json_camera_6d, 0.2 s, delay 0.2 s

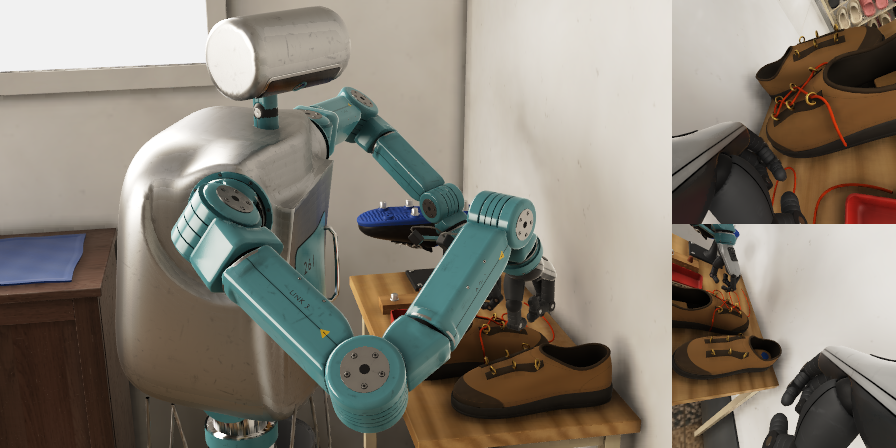R 276 148 1329, 2 95 33, 67 -26 69, 4, tips 18 33 107, 18 61 108, 6 43 74. L 282 168 1830, 2 95 32, -74 -20 64, 7, tips 18 -30 106, 18 -61 107, 6 -44 73. Base. Camera 817, -2 -95 -32
{"right": {"position": [0.276, 0.148, 1.329], "rotation": [-0.739, -0.203, 0.642, 0.673, -0.256, 0.694], "gripper": 0.004, "thumb": [0.018, 0.033, 0.107], "index": [0.018, 0.061, 0.108], "middle": [0.006, 0.043, 0.074]}, "left": {"position": [0.282, 0.168, 1.830], "rotation": [-0.670, 0.249, -0.699, -0.742, -0.202, 0.639], "gripper": 0.007, "thumb": [0.018, -0.030, 0.106], "index": [0.018, -0.061, 0.107], "middle": [0.006, -0.044, 0.073]}, "base": [0.000, 0.000, 0.000]}

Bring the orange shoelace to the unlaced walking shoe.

{"right": {"position": [0.276, 0.149, 1.329], "rotation": [-0.739, -0.202, 0.643, 0.673, -0.258, 0.693], "gripper": 0.005, "thumb": [0.018, 0.033, 0.107], "index": [0.017, 0.060, 0.108], "middle": [0.006, 0.044, 0.074]}, "left": {"position": [0.283, 0.193, 1.839], "rotation": [-0.670, 0.251, -0.699, -0.742, -0.203, 0.639], "gripper": 0.007, "thumb": [0.018, -0.031, 0.107], "index": [0.018, -0.063, 0.108], "middle": [0.006, -0.043, 0.074]}, "base": [0.000, 0.000, 0.000]}
